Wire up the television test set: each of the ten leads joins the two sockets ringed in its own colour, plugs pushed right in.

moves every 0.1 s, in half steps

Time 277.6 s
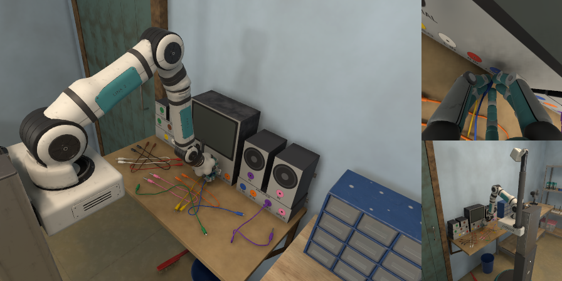C533 R517697491546576546551520416017t500484647i515495647m510513647r491514647l484494647e470551444

R507498504r496479491l509519491
R506498503
R504498501l509520491
R504498501r496478490
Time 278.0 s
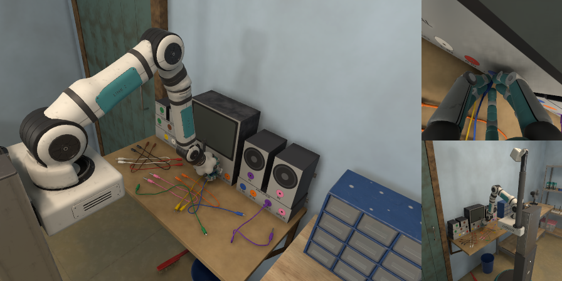C533 R518697492546576546551520416017t500484647i515495647m510513647r491514647l484494647e470551444

hold
Rl510520490
R501498499i501500500
Rl510521490
hold
Rr496477490
Ri502500501l511521490
Rr495477490
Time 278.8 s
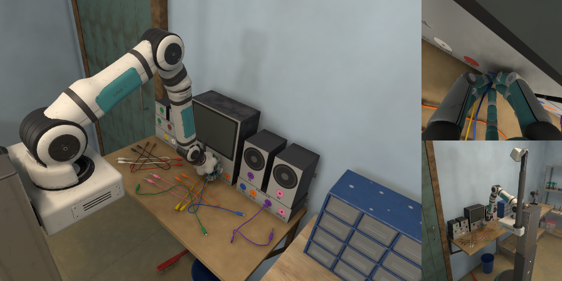C533 R519697493546576546551520416017t500484647i514495646m510513647r491514647l484494647e470551444

Rr496477489l511521489
R500498497506502494500
R499496496514502486500i502500501r496476489
R496494493522500479500l512522489
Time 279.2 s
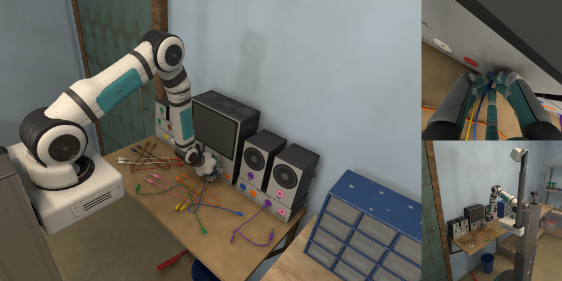C533 R519696493550571550551522417016t500484647i515495647m510513647r491514647l484494647e471553445

R496496493525500476500i500499500
R497496494520500478500i499500500l512522488
R497496497514500483500r496475488l514522487
R500496500510500490500
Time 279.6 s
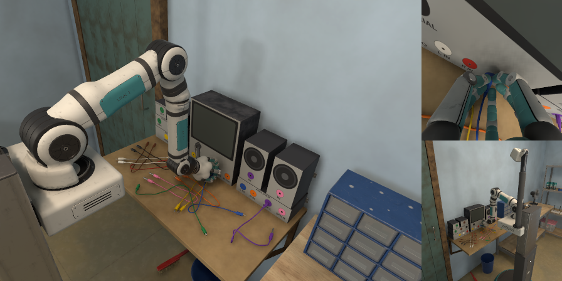C533 R518696492560555559555526420017t500484647i515495647m510513647r490515648l482495648e473560447

R504496501506500494500r497475487
R506496503r497474487l515521486
R507496504l516521486
R507496504r498473486l517521485
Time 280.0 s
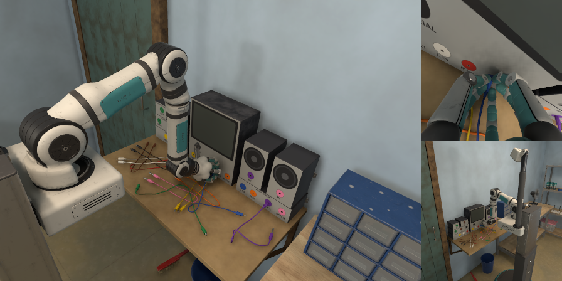C533 R519695493561552560555526421017t500484647i515495647m510513647r490515648l482495648e473561447

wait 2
Rr498472485l518520484
hold
Rl519520484
Rr499472485l519520483
Rr499471484l520520483
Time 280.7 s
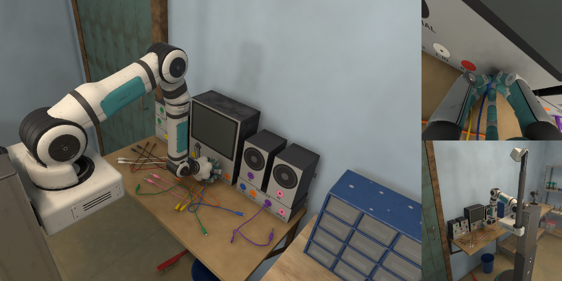C533 R519695493561552560555526421017t500484647i515495647m510513647r490515647l482495648e473561447

hold
R503498500503500497500t500504500i496501500m497497500r500490496l508507496
R501498499506498494500t500505500i494502500m497496500r500496499l504502498
R500498497507498493500t500496500i504499500m502503500r498499499l501502498
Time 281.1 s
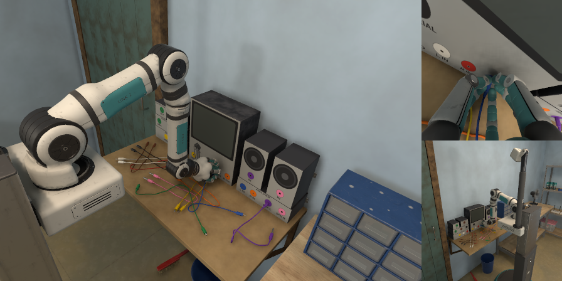C533 R519695493561549562557526422013t500487647i512496648m508511647r490515647l483494648e474563447

R499500496509498492500t500490499i509497499m505507499r495502498l497501497
R499500496509496492500t500487500i513496499m508510500r493506498l492500498
R499498496507496493500t500489500i512496500m507510500r491508499l488499499
R499496496506498497500r491508499l488498499
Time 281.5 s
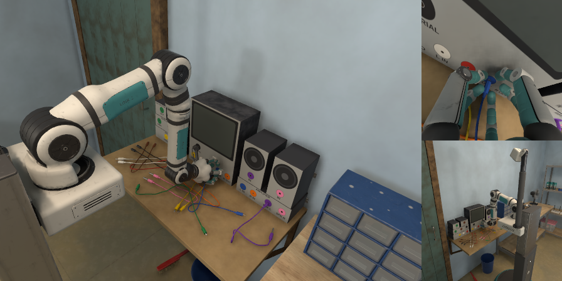C533 R519695493562542566560528425036t500473647i524492646m515521647r484521645l475493645e475566447

R497494497r495505501l491498500
Rr500502501l498499501
R500496497r502500502l502499502
R499498496r503499501
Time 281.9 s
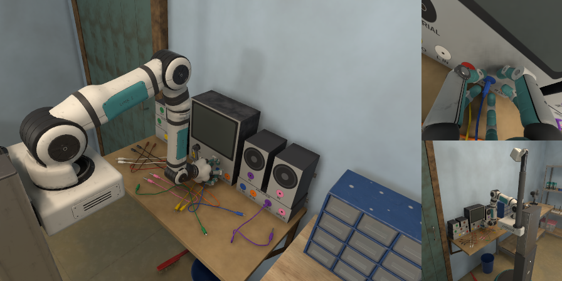C533 R519694493562542566560528425042t500472647i527491647m517523647r482524646l471491646e475566447

R497500494
R496506496
R497512497
R500516497
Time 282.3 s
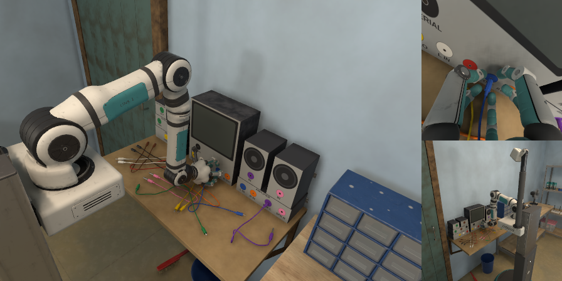C533 R518696492562542566560528425041t500472647i527491647m517523647r483523647l473491646e476568448

R501516499
R499512499t500502500i498501500m499498500r501498500l502501500
R499504499t500506497i490503496m495492496r506492496l509503496
R500502497t500501500i498501500m499499500r501499500l501500500
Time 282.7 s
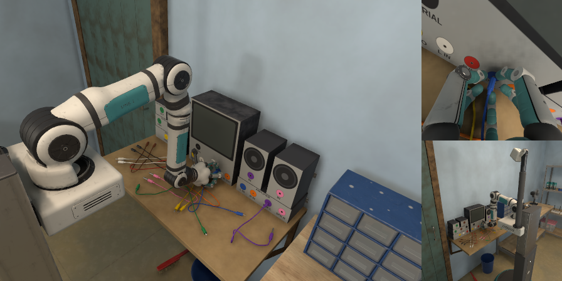C533 R518699492562542566560528425032t500475645i522493645m514519645r486519645l477493645e476571448

R501500499t500503501i497501501m499498501r501498501l502501501
Ri498500502m499499502r501499502l501500502
Rt500504501i496501501m498497501r502497501l503501501
Rt500505500i494502500m497496500r503496500l505502500
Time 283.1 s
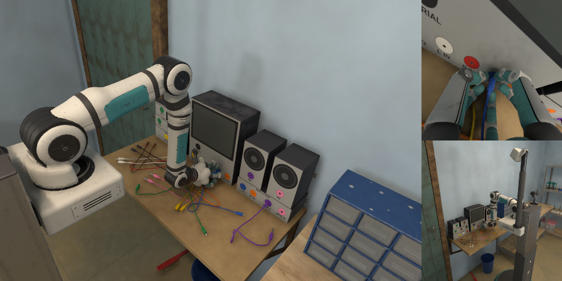C533 R518699493562542566560528425029t500477647i520493647m513518647r487518647l478493647e476571448

Rt500506500i494502500m497495500r503495500l505502500
Rt500506500i494502500m497495500r504495500l505502500
Rt500506500i494502500m496495500r504495500l505502500
Rt500506499i494502499m496495499r504495499l505502499
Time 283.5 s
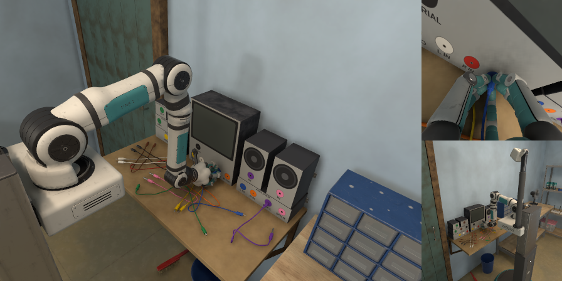C533 R518699493562542566560528425016t500485647i513495648m509513647r491513648l484495647e476571448

Rt500506499i493502499m496495499r501498499l506502499
Rt500506500i495502499m496495500l505502500
Rt500501499i497501498m499498499r502497498l502500499
Rt500510493i483505489m491487490r511484489l516505490
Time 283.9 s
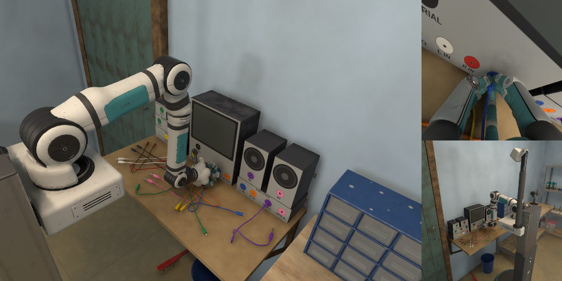C533 R518699492562542566560528425011t500488647i512496648m507510647r491513647l486496647e476571448

Rt500519486i471509477m484477478r519474478l528508478
Rt500524482i465511469m480472471r522470471l533511471
Ri466511470r521471472l532512472
Rl532511473
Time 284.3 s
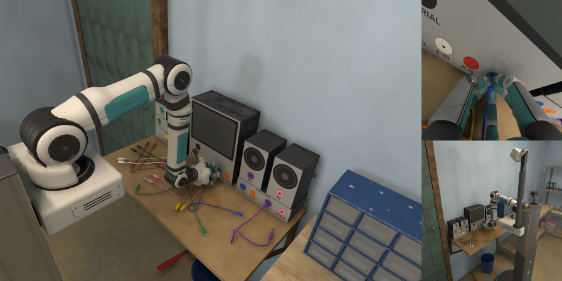C533 R518699493563542566560528425007t500490645i510497646m507508646r493511646l488496646e476571448

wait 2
R503500500
R506500503
R510500507
R511500512
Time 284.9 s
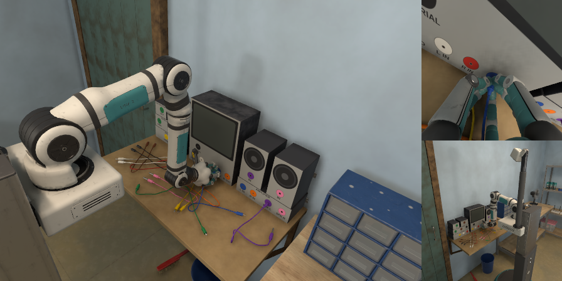C533 R519699493562542566560528425007t500490645i510497646m506508645r493511646l488496646e476571448

R514500514
R518500516
R519500517
R519498517
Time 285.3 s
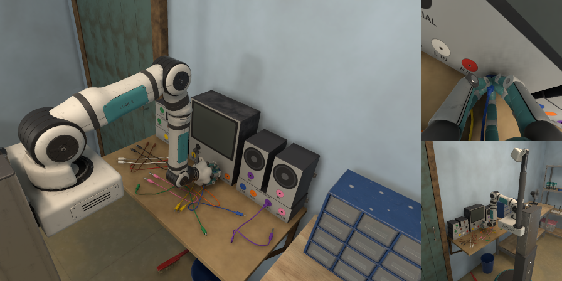C533 R520699494562542566560528425007t500490645i510497646m506509645r492511646l488496646e476571448

hold
hold
R514498512
R510498507t500517488i474508480m485479481r517477480l525509481
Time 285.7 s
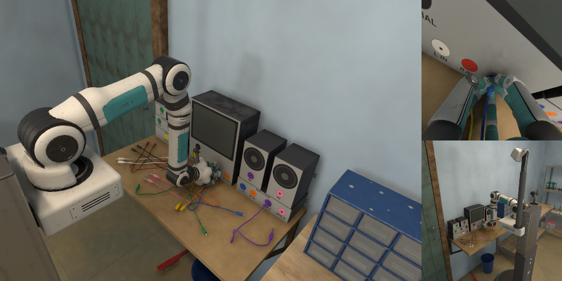C533 R520699494562542566560528425007t500490645i509497646m506509645r492511646l488496646e476571448

R507498504t500506497i490503495m494492495r506491495l509503495
R506498503t500499500i500500499m499500500r500500501l500500501
R504498501i501500500m500501500r500501500l499500500
R501498501t500500499m500500499r500500499
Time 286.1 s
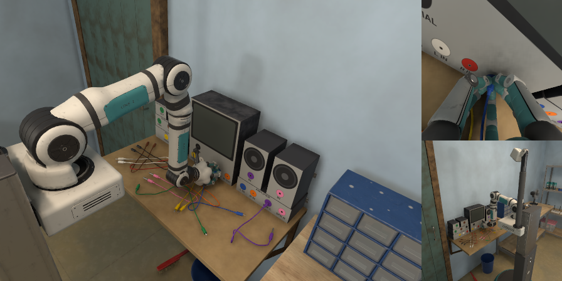C533 R520699494562542566560528425011t500488646i511497646m507510646r491512648l486495647e476571448

R500498500t500500499i500500499m500500499r500500498
R500496497t500498499i502499499m502502499r499501499l498499499
R499494496t500492500i509497500m505506500r496505499l494498499
R497492494t500488501i514495500m508510500r494508499l489497499
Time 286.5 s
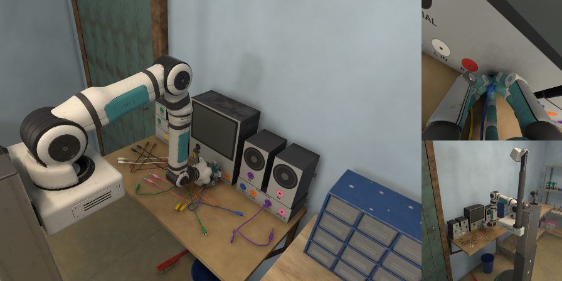C533 R520699494562542566560528425016t500485645i514496645m508512645r490514646l483494646e476571448

R495486491t500487502i513496501m508510501r493509500l488497500
R492480489r496506501l493498501
R489470486500500500500
R483462483497500503500t500501501i500500501m500500501r501499501l500500501
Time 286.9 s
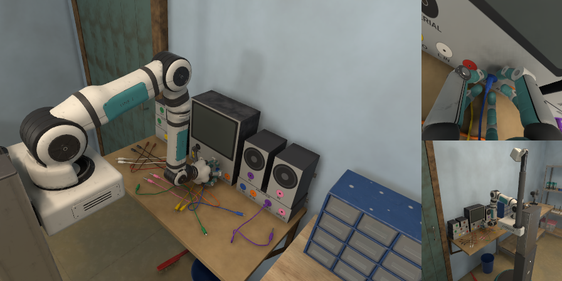C533 R518695492562542566560528425039t500473647i526492646m516522646r484522647l473492646e475567447

R475456483494500506500t500503499i497501499m499498499r502497499l502500499
R466456482491500508500t500509497i489503496m493491496r507490495l510503496
R468466487488500511500t500500499i499500500m500499500r500500499l501500500
R475478491488500511500t500498501m501502501r498502501
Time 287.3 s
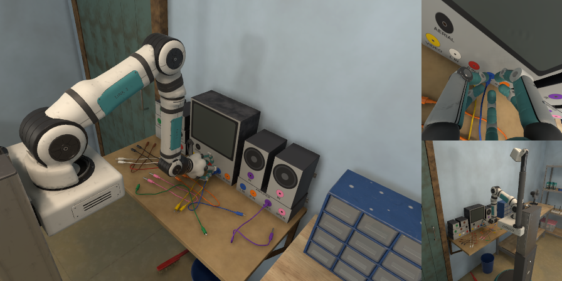C533 R511687488559550563558527423026t500478645i520494645m512517644r488517644l479493644e470553445

R486488494493500507500
hold
hold
hold
hold
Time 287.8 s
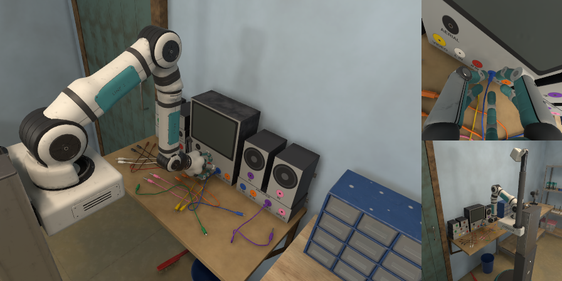C533 R509685488558554561557526422036t500474647i524492647m515521646r485521646l475492646e469550445

R503498492499502501500t500502500i499500500m500499500r501499500l501500500
R510500482497504503500t500505500i495501500m498497500r503496500l504501500
R523502458494510506500t500505500m496494500r505494500l507503500
R534506431491514508500t500505500i495502500m494493500r503496500l509503500
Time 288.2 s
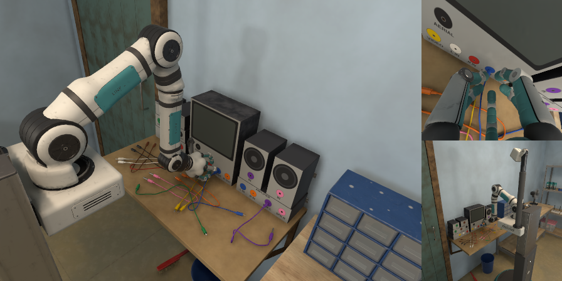C533 R512686484559557557554525419029t500478647i521493647m514519646r487518647l478493646e470549442

R544508410491518511500t500505500i495502500m497497500r503496500l504502500
R551512401490520513500t500505500i495502500m497496500r503497500l504501500
R553512396488520514500t500506497i491503496m495493496r506492496l508503496
R553512396490518515500t500501500i499501500m500499500r501499500l501500500
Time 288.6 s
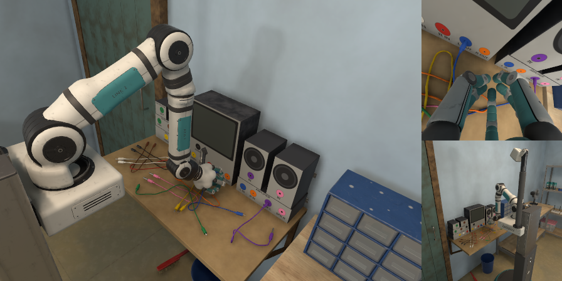C533 R523689463560567544539523411015t500484646i515495646m509513646r491513646l485495646e478546430

R553514396491518514500t500503499i496501498m498497498r502497498l503501498
R551518403491520514500t500509495i488504493m493491493r507490493l511504493
R541522422491518511500t500501500i499500500m500499500r500499500l501500500
R528524443493514510500t500496502i504499503m502503503r498503503l497499503
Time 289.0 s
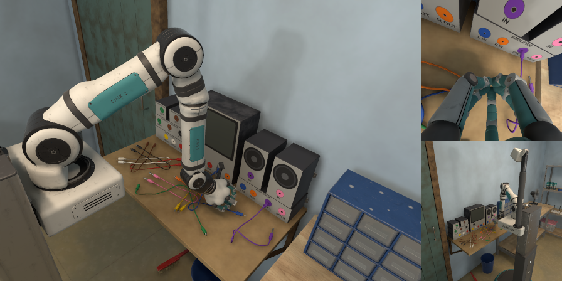C533 R534693442558575531525521405006t500489644i510497644m506509643r494509644l489497643e485545417

R515518469497508506500r497504503
R504512487499504501500t500498501
R501504496499502501500
R499500499l499500500
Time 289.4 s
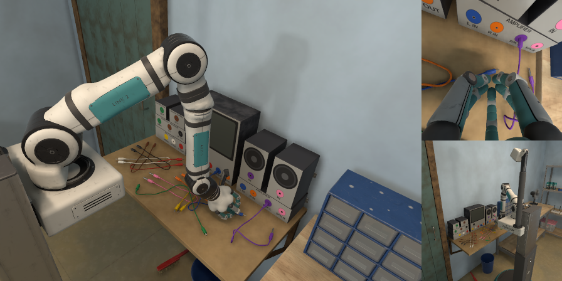C533 R536697437557577528520520404015t500484647i514495647m509512646r491512647l486495647e487547415

hold
hold
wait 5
R499498499500502500500
R499496501500508500500
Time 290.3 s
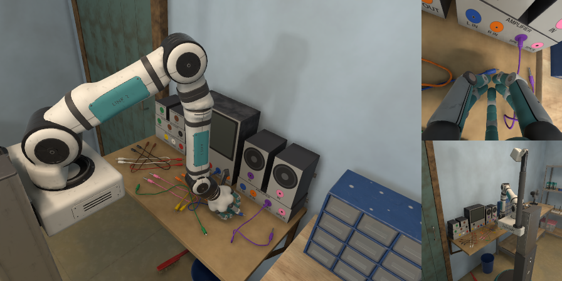C533 R536697437557578527519519404015t500484647i514495647m509512646r491513647l485495647e487547415

R496494507500520500500
R494492511499530501500
R493490515499538504500
R491488520500544503500
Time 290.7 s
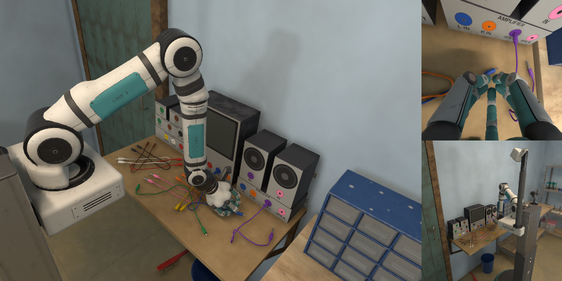C533 R536696439560579514498519402015t500484647i515495647m509512647r491513647l485495647e483546422

R490490521500546503500
R491492520499544504500
R494494517499542504500
R494498514501540504500
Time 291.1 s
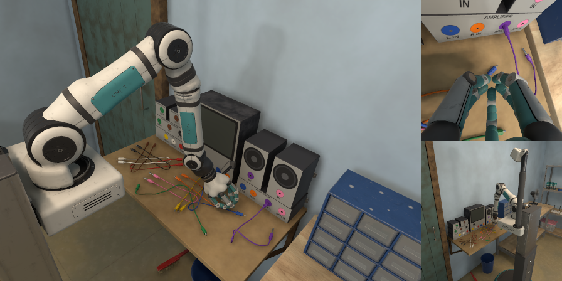C533 R534694444559580494466518408015t500484647i515495647m509512647r491513647l485495647e476545432

R494506511503536503500
R496510507501528501500
R497512503499518501500
R500508500499508501500
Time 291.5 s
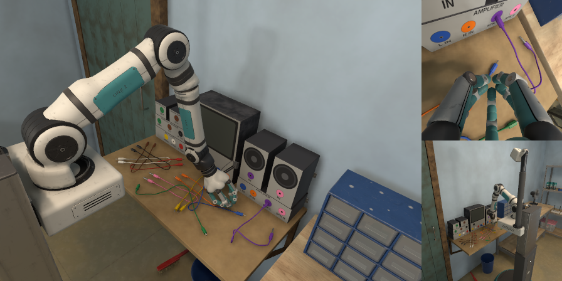C533 R533696446555581482447518417015t500484647i515495647m509512647r491513647l485495647e475548437

R499504499
R500500497501502499500
hold
hold
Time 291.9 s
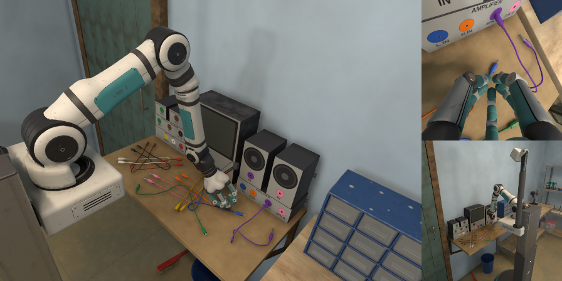C533 R533697446555581482446518418015t500484647i515495647m509512647r491513647l485495647e475549437

hold
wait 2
R509498495
R519500493
R524504491
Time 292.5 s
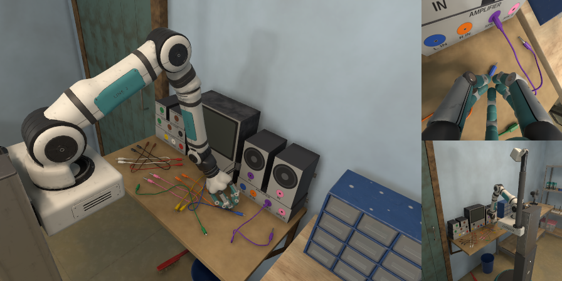C533 R536697445555581482446518418015t500484647i515495647m509512647r491513647l485495647e476549437

R526504489500500503500
R526506489
R524508491
R521510491
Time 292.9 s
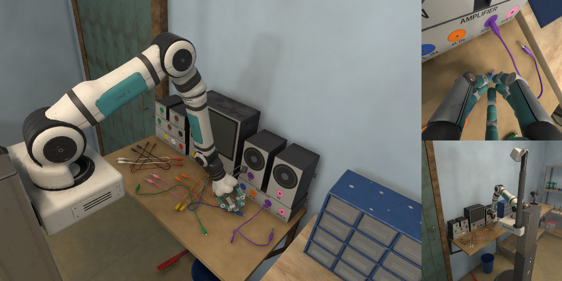C533 R541699443554582481445518418015t500484647i515495647m509512647r491513647l485495647e479552434

R519512490
R511514495
R506514497
R503514497
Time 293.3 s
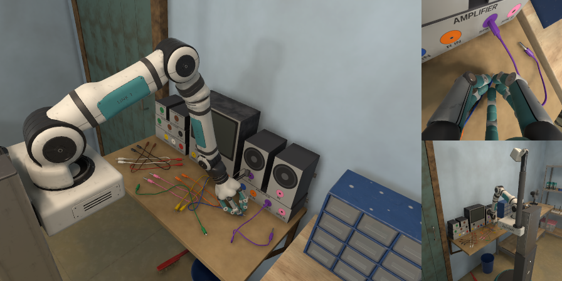C533 R544703443554582482445518418015t500484647i515495647m509512647r491513647l485495647e481555434

R500516497
R499516499500498500500
R499516499
R500514497
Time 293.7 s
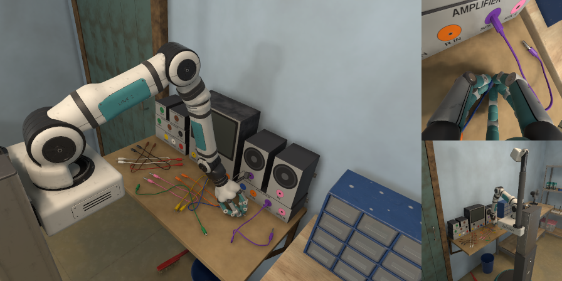C533 R544705443554582482446517418015t500484647i515495647m509512647r495514646l488493645e482558434

R500512497r495498501l497503501
R500510497r494499502l496504502
hold
Rr493499503l495505503
Rr492499503l494505503
Rr491499502l494506502
R500510497r490498502l493507502
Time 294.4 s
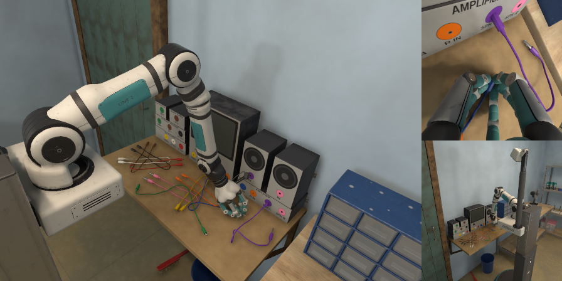C533 R544706443554582482446518418015t500484647i515495647m510513647r495514646l487492646e482559435

Rr490498502
R499510496r489498503l492508502
R499512496
Rr488497503l491509503
Rr487497503l491509503
Rr486497503l490510503
hold
R500510497r485497503l489511503
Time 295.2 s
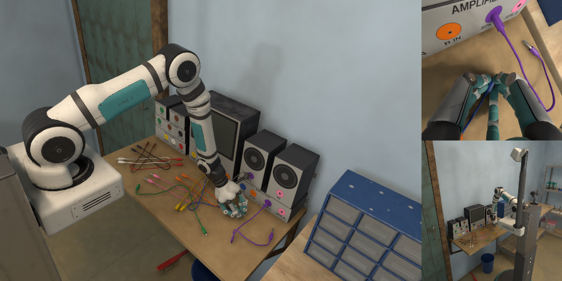C533 R544706443554582482446518418016t500484647i515495647m510513647r495515646l487492646e483559435

R500504497r484496502l489512503
R499498496r484496502
R497490497r484494501l490511502
R494482497l492511501
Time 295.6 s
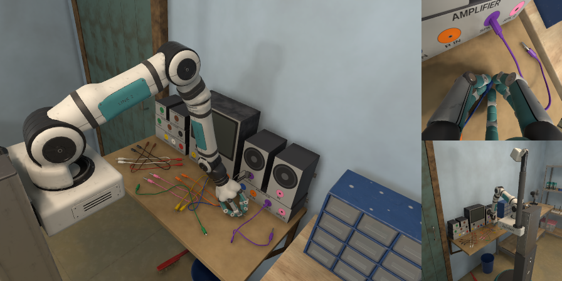C533 R544704443554582482446518418020t500484647i515495647m509513647r486517649l479495649e482557434

R490474498500490500500r489492499l495511499
R489468500500480497500r494490498l501510498
R489468503500470497500r497488497l505510496
R486474508500462497500r499487495l508510495
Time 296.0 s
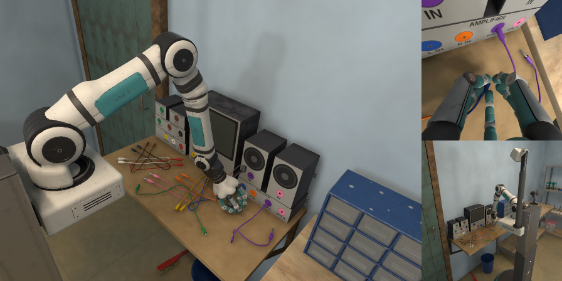C533 R542698444558581492462518409023t500484647i515495647m509513647r480517651l473496651e480551432

R486482514499458496500r501485494l511510494
R486488517500458494500r503485493l512510493
R487492518501458496500r504485493l514510493
R488494520501458499500r505485493l514510492
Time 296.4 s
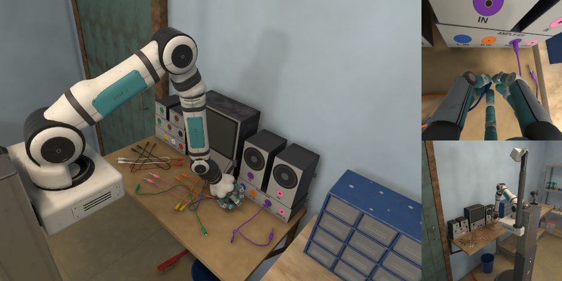C533 R539696448560579511493519402019t500484647i515495647m509513647r485515648l479494649e480547429

R493496521503456497500r505485493l514510492
R493496521501456496500r504485493l513511492
R494498525501456496500r503485493l512512492
R498500530503456497500l511512493
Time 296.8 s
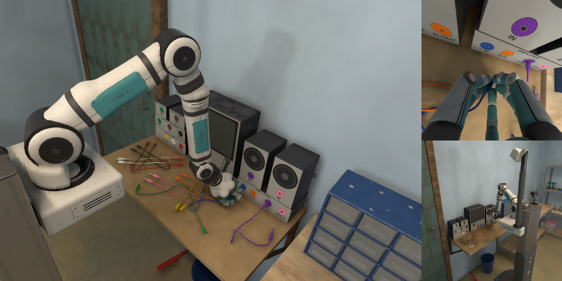C533 R538695455555577531526519405016t500484647i515495647m509513647r492514647l485493647e482547425

R505502534503456497500
R512504536503460497500r499485494l509513493
R519506534503470497500
R521504530501478499500r498485494
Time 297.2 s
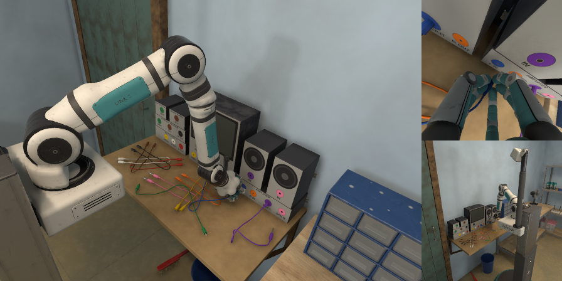C533 R541696463547576546550520416016t500484647i515495647m509513647r493514647l486493646e486551422

R514504520503488500500l508514494
R505500509503496500500r497485494
R501498501r497484494l508515494
Rr496484494
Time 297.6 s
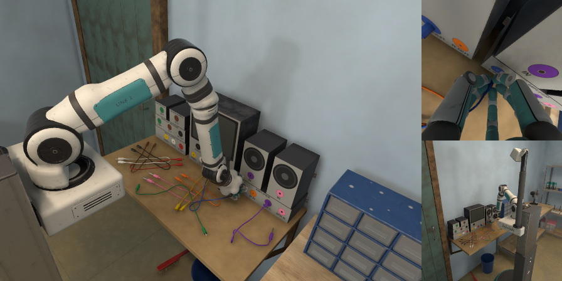C533 R543697465545575548553521418016t500484647i515495647m509513647r492514647l486493647e487552422

Rl507516493
hold
hold
R501498501r495483493
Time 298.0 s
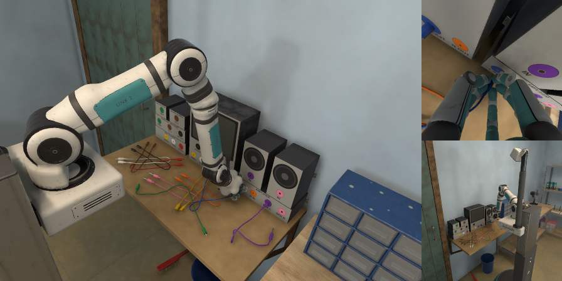C533 R543697465545575548553521418016t500484647i515495647m509513647r492514647l486493647e487552422

R506498506499498499500l507517492
R506498506
R506498506l507517492
R506498506r495482493l507517492
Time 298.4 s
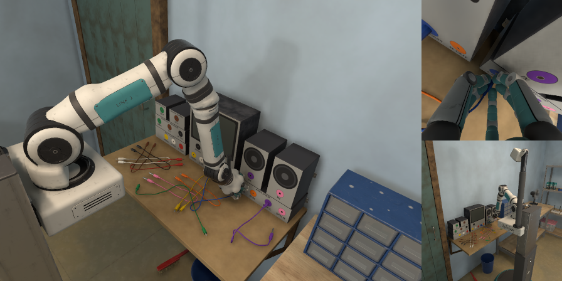C533 R544697467545575548554520418016t500484647i515495647m509513647r492514647l485494647e487553423

R504498504
R503498503l507518492
R501498501r495482493
Rr495481493
